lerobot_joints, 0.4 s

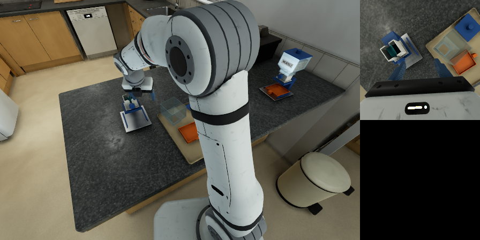R joints -30 19 102 -17 45 50, 565 244 1109, 33 -5 -94, -16 -99 0, 76. Torso joints 539. Camera 2 142 1568, 66 -7 -74, -11 -99 0
{"j1.pos": -30.5, "j2.pos": 18.6, "j3.pos": 101.9, "j4.pos": -16.7, "j5.pos": 45.5, "j6.pos": 49.8, "grip.pos": 70, "t1.pos": 538.7}

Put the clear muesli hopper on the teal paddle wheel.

{"j1.pos": -28.3, "j2.pos": 19.9, "j3.pos": 102.8, "j4.pos": -26.6, "j5.pos": 53.0, "j6.pos": 87.0, "grip.pos": 100, "t1.pos": 538.7}
